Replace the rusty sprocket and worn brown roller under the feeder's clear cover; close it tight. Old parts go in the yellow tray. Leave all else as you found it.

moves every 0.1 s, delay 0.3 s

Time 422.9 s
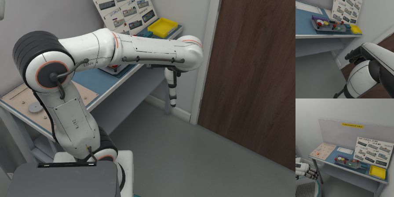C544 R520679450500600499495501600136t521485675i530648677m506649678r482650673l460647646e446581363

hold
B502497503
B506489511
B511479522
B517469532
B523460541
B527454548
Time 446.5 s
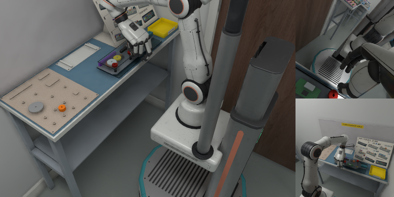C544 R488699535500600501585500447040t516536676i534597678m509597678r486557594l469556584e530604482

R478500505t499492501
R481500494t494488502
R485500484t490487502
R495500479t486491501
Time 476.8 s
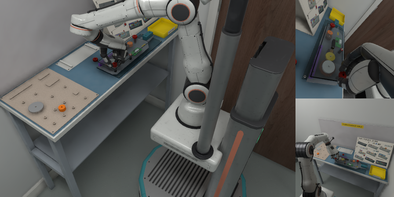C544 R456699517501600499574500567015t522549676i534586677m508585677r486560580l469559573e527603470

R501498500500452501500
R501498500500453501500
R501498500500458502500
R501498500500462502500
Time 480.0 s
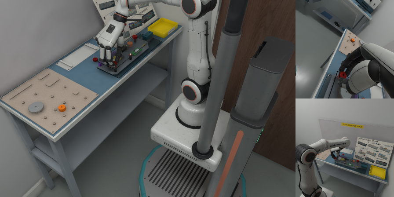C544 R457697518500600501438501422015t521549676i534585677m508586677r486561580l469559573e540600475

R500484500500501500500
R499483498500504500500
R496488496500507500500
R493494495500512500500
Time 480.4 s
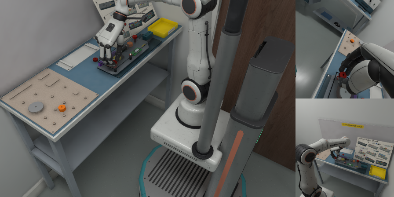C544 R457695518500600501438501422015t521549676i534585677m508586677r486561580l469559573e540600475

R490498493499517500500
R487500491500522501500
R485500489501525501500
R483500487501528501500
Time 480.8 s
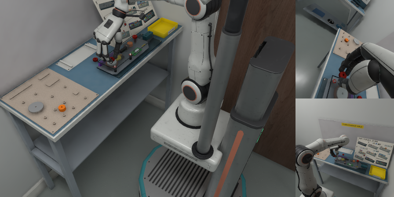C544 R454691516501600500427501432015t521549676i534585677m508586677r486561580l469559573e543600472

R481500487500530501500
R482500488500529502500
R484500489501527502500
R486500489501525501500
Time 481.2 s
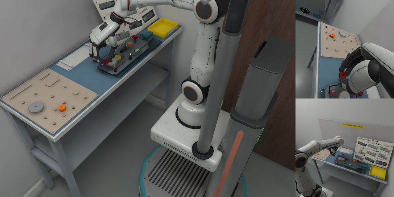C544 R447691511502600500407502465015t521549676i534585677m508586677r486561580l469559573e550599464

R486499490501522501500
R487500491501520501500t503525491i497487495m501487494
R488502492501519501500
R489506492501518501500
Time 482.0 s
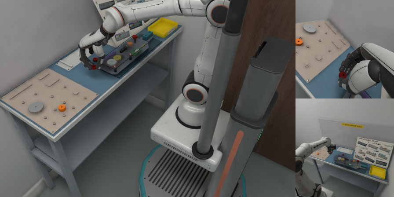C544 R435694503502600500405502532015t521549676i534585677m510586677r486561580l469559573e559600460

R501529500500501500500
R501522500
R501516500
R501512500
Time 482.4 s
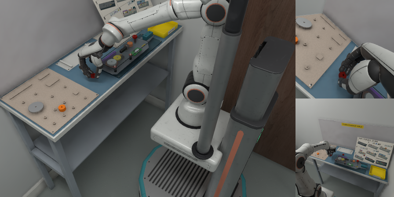C544 R433706502501600500408501540015t521549676i534585677m510586677r486561580l469559573e555599462

R501506501
R501502500
R501500500
hold
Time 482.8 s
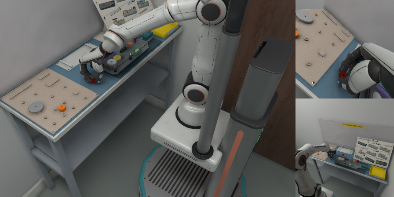C544 R433713502501600500408501540015t521549676i534585677m510586677r486561580l469559573e551599464

Rt504526491
hold
hold
R500499501
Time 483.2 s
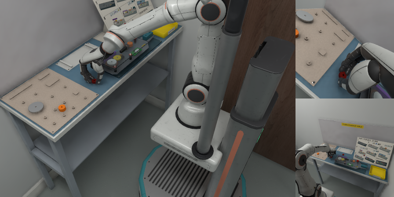C544 R433713502501600500409501540015t521549676i534585677m510586677r486561580l469559573e551599464

hold
R501500501
hold
hold
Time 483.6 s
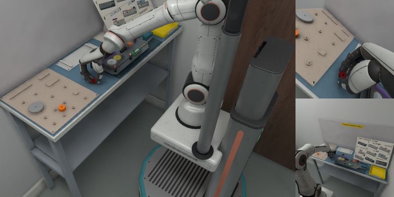C544 R433713502501600500408501540016t522549676i534585677m510586677r486561580l469559573e551599464

Rt502517495i498492498m499492497
Rt500504499i500498499m500498499
Rt500499500i500501500m500501500
Rt500499500i500501500m500502500
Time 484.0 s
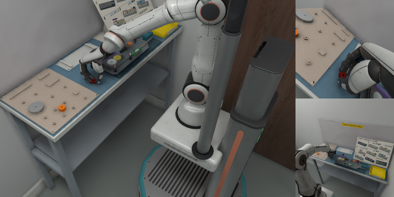C544 R433713502501600500408501540016t522549676i534585677m510586677r486561580l469559573e550599464

Rt500499500i500502500m500502500
Rt500498500i500502500m500502500
Rt500493500i500507500m500506500r500499502l500499502
Rt500492500i500507500m500506500r500496505l500500504
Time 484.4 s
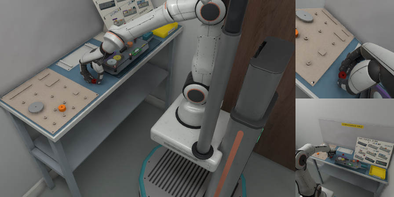C544 R433713502501600500408501540020t522546676i534587678m509588677r486561580l469559573e550599464

Ri500505500r500498508l501497507
Rt499498500r500499505l501499504
R501496500r500500503l502497505
R501488500r500500503l501499505
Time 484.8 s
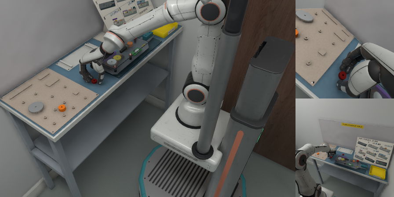C544 R433713502501600500408501540033t522539676i534594677m509594677r486558583l468559575e550599464

R501479500l501498504
R501469501r500500503l500500503
R501463501r500500503l500500502
R503464503500502500500
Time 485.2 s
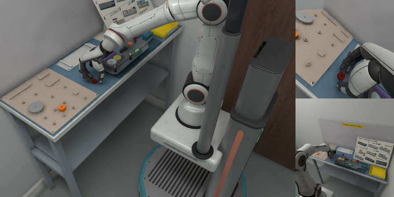C544 R433710502501600500409501540035t521539676i534595677m509594677r486557589l470556582e552599463

R504470506500506500500r500500503
R507480512500511500500
R510490517500515499500
R513496522500520499500
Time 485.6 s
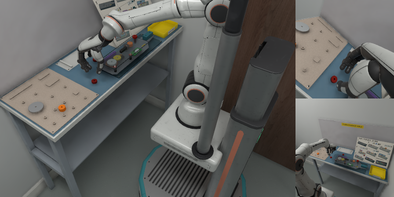C544 R434696503501600501410500543035t521539676i534595677m509594677r486558592l470555585e558599461

R515499525500524500500
R518500531501529500500
R520500535501532499500
R522499538501535499500
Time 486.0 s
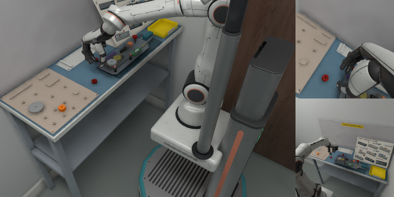C544 R438691511501600500423501564035t521539676i534595677m509594677r486557594l470555585e560600460

R523499540501537499500
R523499539501537499500
R524500540501537498500
R523501539501537498500
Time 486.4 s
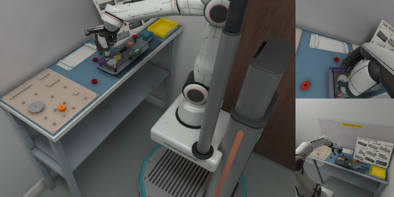C544 R447691526500600499463501593035t521539676i534595677m509594677r486557594l470555585e557599461

R523501540501538498500
R523500539500537498500
R524500540500537498500
R524500540501537499500
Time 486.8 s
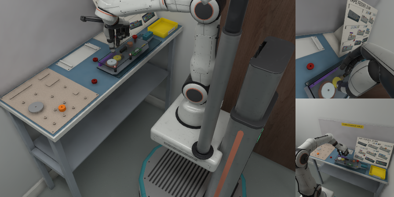C544 R456691543500600499518501598035t521539676i534595677m509594677r486557594l470555585e547599465

R524501539501536499500
R523500538500535498500
R522501536500534498500
R520501532500531499500
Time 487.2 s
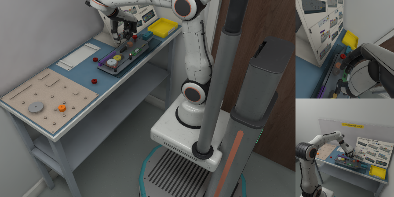C544 R466690560499600499567501574035t521539676i534595677m509594677r486557594l470555585e533602475

R517501528500526499500
R515500524500522499500
R511502518500517499500
R508507512500511500500
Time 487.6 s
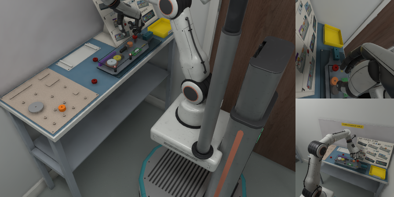C544 R474690574500600499594501534035t521539676i534595677m509595677r486557594l470555585e521608489

R505513507500506500500
R503516503
R501516500501501500500
R501514499
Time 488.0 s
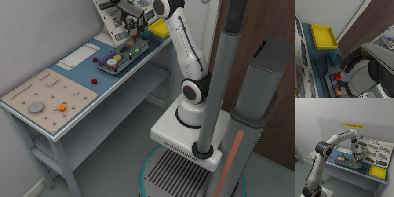C544 R478692582500600498599500512035t521539676i534595677m509594677r486557594l470555585e516614499

R501510499
R501505499
hold
hold
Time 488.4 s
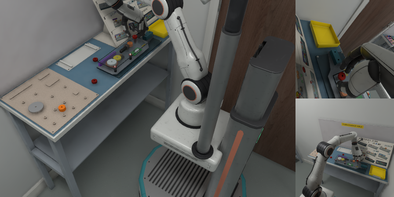C544 R478699582500600499599500510035t521539676i534595677m509594677r486557594l470555585e516615500

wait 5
Rt500503500i500498500m500497500
Rt500509500i500492500m500492500
Rt500511500i500490500m500489500
Rt500510500i500490500m500490500
Rt501502499i499501500m499499499r500500499
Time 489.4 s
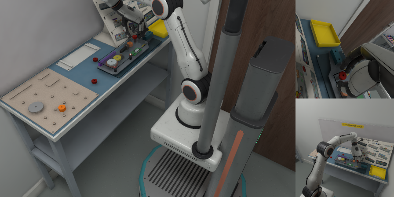C544 R478700582500600499599500510034t521539676i534595677m509594677r486557594l470555585e515615500

R500499499t501512495i498498498m499495496r500500496l501501497
Rt503523491i498493496m499490494l501501496
Rt503526490i498489496m499487494r500500496
R501499499500497500500t501517495i499493498m500491497r499500496l501501496
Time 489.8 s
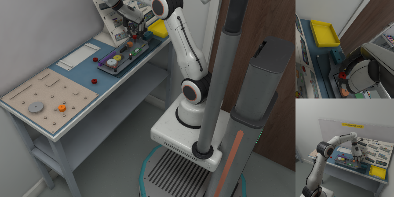C544 R478700582500600499599500510018t521547677i534586678m509587679r486557594l470555585e516615500

R502498499500490500500i499492498m500490496r499500496
R502498498500482500500t501520494i499491498m500489496r500501496l501501497
R501499498500477500500t501524491i498489497m499488495r500501496l500500497
R501499499500473500500t501528489i498488496m499487494r500501496l500500497
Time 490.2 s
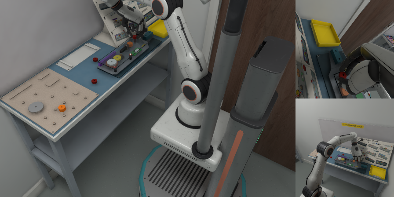C544 R478700582500600499599500512016t522549675i533586677m508587677r486557589l470557580e516615500

R501499499501469500500r500501496l500501497
R501498498501465500500r500501497l500501497
R502498499501464501500t500527490r499501497
R502499499500465501500r499502498l500501498
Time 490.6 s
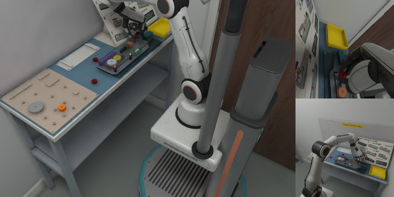C544 R478700582501600499590500543015t523549675i533586677m508586677r486558584l470557576e521610493

R502498499501469500500
R502498500501472500500
R502499500501476501500
R501498500501482501500
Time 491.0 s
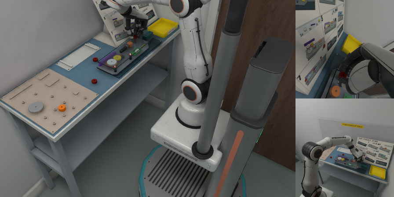C544 R478700582501600498556501583015t523550675i534586677m508586677r486559580l469559573e532603482

R501498500501490501500
hold
hold
R501498501t499522492i498491497m500489496r500501499
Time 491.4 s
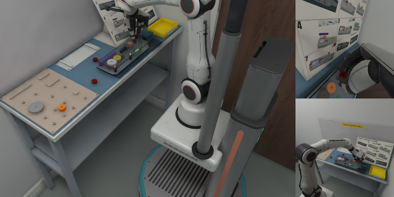C544 R479700581502600499523500597015t522549675i534585677m508586677r486560580l469559573e540601476

R501498502500500500500t499510497i499496499m500495498
Rt501500500i500501500m500501500r500499500
R502499503t500499500r500499500
R502499504i500502500m500502500
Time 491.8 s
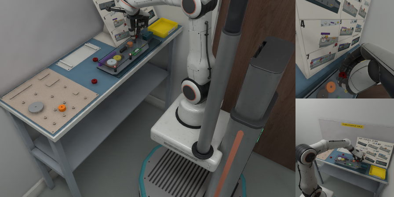C544 R479700581501600500521500598015t522549675i534585677m508586677r486560580l469559572e541600475

R502499504t500500499i500503500m500503500
R502499505t500500499i500504500m500504500
R503499507500501500500t500493499i500509500m500508500r500497504l501498505
R508499508500504500500t499493500i500507501m501507501r500498509l500498504
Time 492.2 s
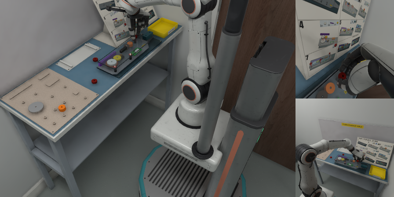C544 R479700582501600500520500598021t522544676i534586677m508587677r486560580l469559572e540601476

R513500508500507500500t499496500i500506501r500499507l501497508
R516500510500509500500t498500500r500500504
R517500514500510500500m500501500r500500503l500500504
R518499520500510500500t500508498r500500503l500500502
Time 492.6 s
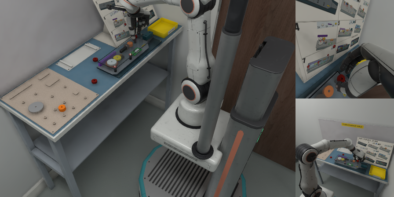C544 R480700585501600499523500597040t523534677i534595677m508595677r486557584l469557576e540601477

R515499524500510500500t503512498r500500503l501500503
R497499523501510499500t505512499r500500503l501500502
R480501516501510499500t502504500r500500503l501500502
R477500497500509499500t501500501r500500503
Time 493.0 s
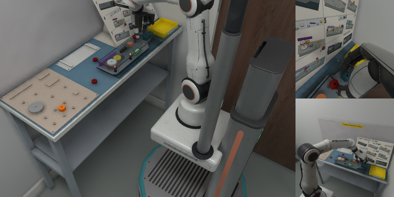C544 R487700590501600499536501593048t517528677i534597678m509597678r486557589l469556581e538602480

R487500480500509500500t500498501
R494498475501509500500t500498501
R499499476500509500500
R507501479499509500500t494492501
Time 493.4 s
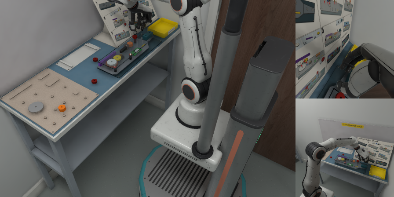C544 R482700596501600499549501587038t522538676i534597678m509597678r486557593l470556584e531605488

R515501483499509500500t490490501
R521502491498509499500t487493500
R525503501499509499500t487501499
R526502511499509499500t493507499
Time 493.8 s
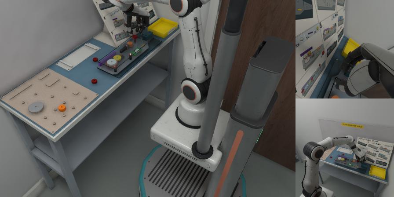C544 R480699587500600501561499580037t531539676i534597678m509597678r486557594l470556584e531604485

R525500516499509499500t499510499
R508500522500509500500t503508499
R488500522500509500500t505503500
R479500506500509499500t505501500
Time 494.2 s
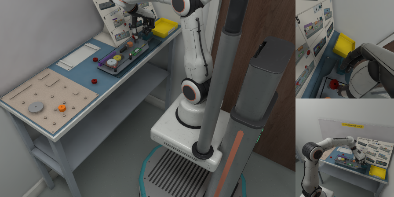C544 R489699586500600500571500570046t515529677i534597678m509597678r486557594l470556584e533604485

R480500488500509499500
R484499479501509500500t502500500
R489499479500509500500t499494501
R498500477499509500500t495491502
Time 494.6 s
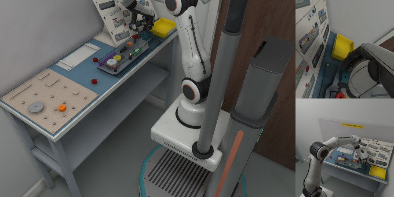C544 R487699594501600499580500560040t519536676i534597678m509597678r486557594l470556584e526608493

R507501478499508500500t490490502
R516502483499508500500t487493501
R523502492499508500500t488502499
R529501500499509500500t494506499
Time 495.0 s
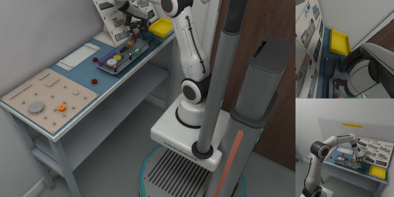C544 R482699586501600500588499547037t531538676i534597678m509597678r486557594l470556584e524608492

R529500505499509500500t499509499
R516499517499509500500t502507500
R499499525500509499500t504504500
R484500515500509499500t505501500
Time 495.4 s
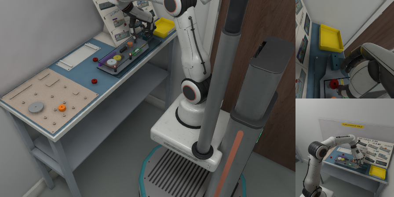C544 R490699582500600500593500536046t515530677i534597678m509597678r486557594l470556584e527607491

R477500497500509500500
R478499488500509500500
R480499485500509500500t499494501
R479501484t494491501
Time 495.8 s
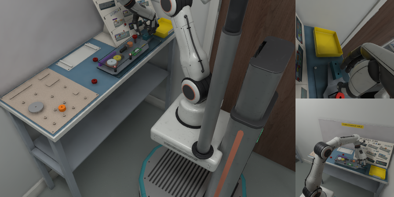C544 R491699589500600499598500522040t519536677i534597678m509597678r486557594l470556584e522611499

R479502485t491490501
R487502490t491494500
Rt498499500
R501499499t501502500
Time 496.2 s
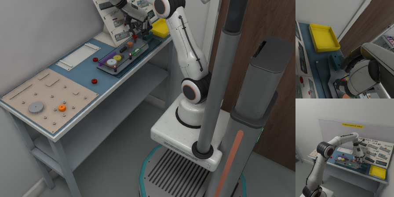C544 R482699585501600500599499510038t527538676i534597678m509597678r486557594l470556584e517615501

Rt502503500
R502499499
R511498496
R520498493
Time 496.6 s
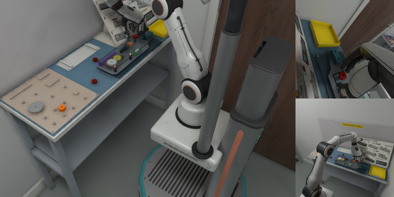C544 R478699582501600499599499511042t520533676i534597678m509597678r486557594l470556584e515615500

R523498492
R523499493
R528499496t501508499
R529498503t504510499
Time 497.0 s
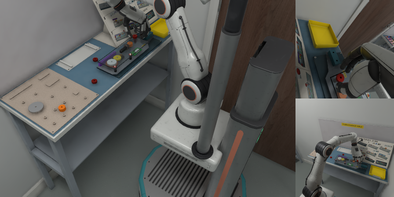C544 R482699581500600499599500511043t521533677i534597678m509597678r486557594l470556584e518613498

R518499518500501500500t505509499
R503500530t501502500
R486500521t500498500
R476499504
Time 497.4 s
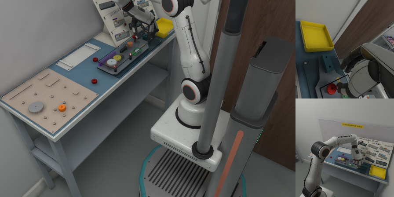C544 R493699579500600500599500511040t521536676i534597678m509597678r486557594l470556584e525609494

R475499492
R479499488t498495501
R488499483t494492502
R498500479t490491502
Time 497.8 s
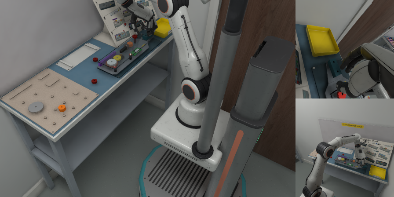C544 R489699587500600499599500510036t523540676i534597678m509597678r486557594l470556584e520613501

R509502480t486494501
R519502486t486502499
R528500494t493508499
R530499502t499508499
